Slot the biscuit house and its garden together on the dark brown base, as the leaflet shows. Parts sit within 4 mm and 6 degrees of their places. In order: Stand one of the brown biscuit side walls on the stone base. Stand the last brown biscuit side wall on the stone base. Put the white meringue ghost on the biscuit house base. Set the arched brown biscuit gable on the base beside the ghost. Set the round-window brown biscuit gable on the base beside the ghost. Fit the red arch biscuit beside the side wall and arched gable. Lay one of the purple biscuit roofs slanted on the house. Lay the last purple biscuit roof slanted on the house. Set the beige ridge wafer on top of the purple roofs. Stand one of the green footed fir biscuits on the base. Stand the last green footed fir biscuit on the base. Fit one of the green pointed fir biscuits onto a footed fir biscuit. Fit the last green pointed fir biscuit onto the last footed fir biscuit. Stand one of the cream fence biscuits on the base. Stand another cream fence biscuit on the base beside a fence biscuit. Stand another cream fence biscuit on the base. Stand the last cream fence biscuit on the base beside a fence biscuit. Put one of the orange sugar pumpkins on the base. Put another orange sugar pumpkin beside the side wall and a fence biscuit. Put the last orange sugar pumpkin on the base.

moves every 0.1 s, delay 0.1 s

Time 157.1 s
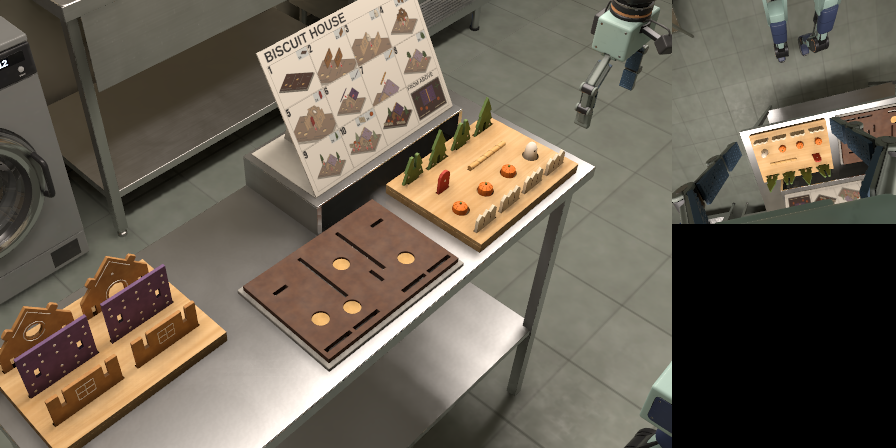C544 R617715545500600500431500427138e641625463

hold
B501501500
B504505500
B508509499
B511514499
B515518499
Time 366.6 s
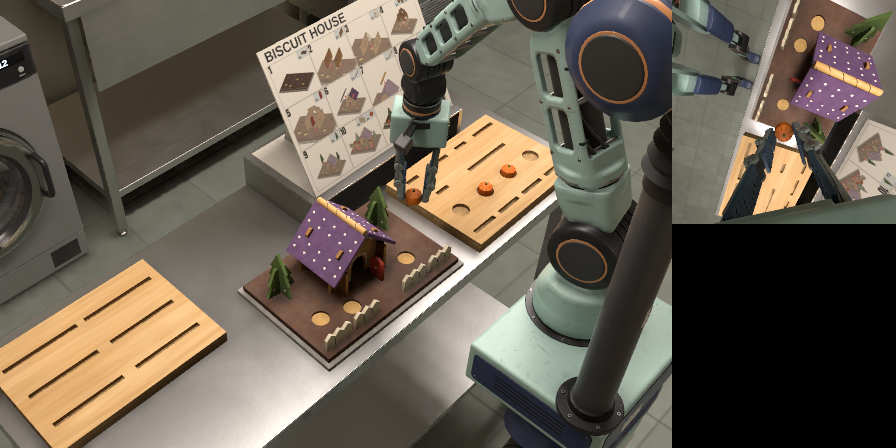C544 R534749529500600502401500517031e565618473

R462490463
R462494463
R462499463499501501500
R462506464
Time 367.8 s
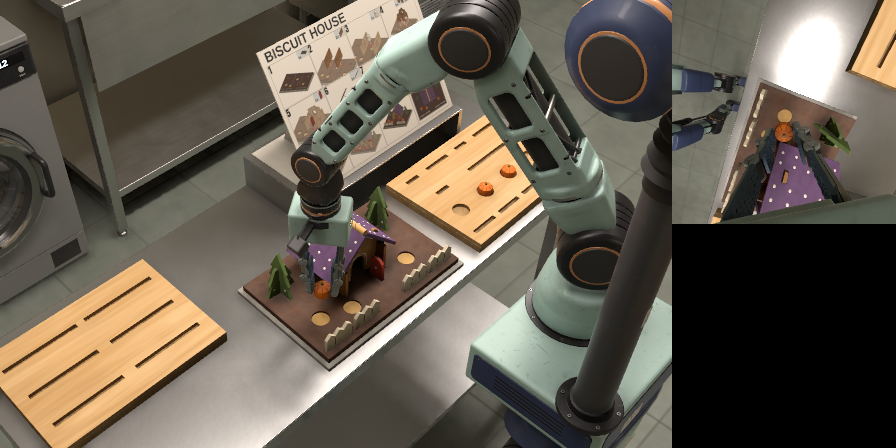C544 R495770490501600501402500518031e539628464

R500521499
R500510500
R500505501
R500502501
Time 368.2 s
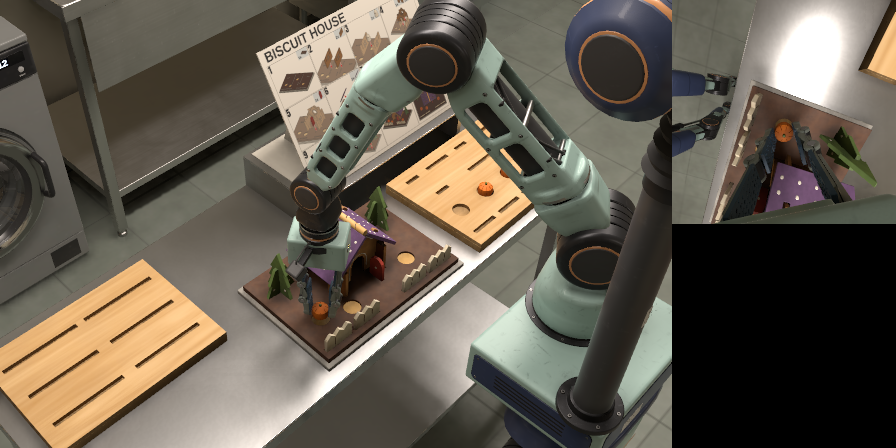C544 R494781490500600501402500519031e532634467

hold
hold
R500500500
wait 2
R500501500
R500502500499500500500
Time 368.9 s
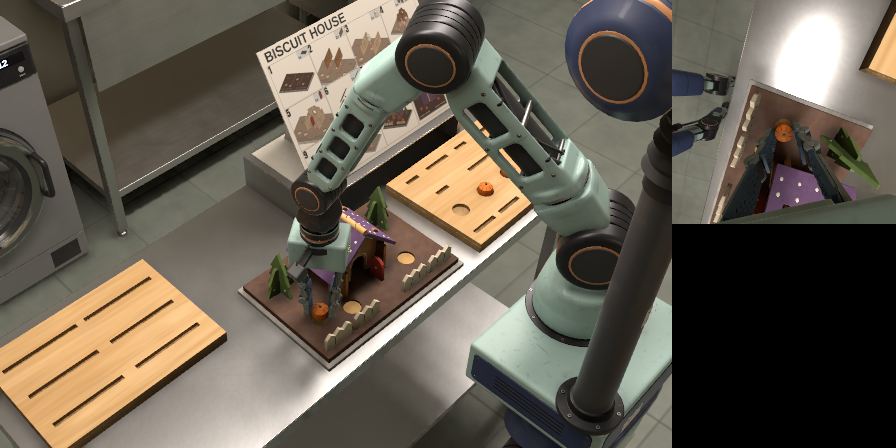C544 R494782490500600501402499519031e532634467

R500503500
R500504500
R500504499
R500503500
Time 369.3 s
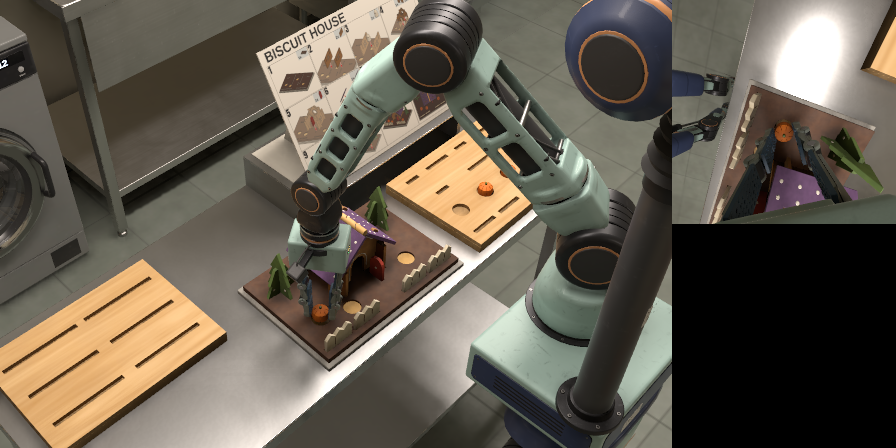C544 R494783490500600500402500519031e531635468

R500502500
R500502500
hold
hold
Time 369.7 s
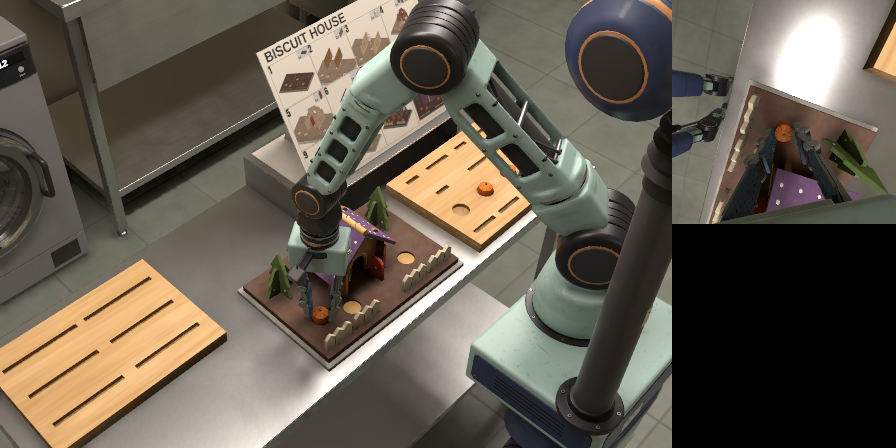C544 R494784490500600500402500519031e531636468

hold
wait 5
R500500500500500500510
hold
hold
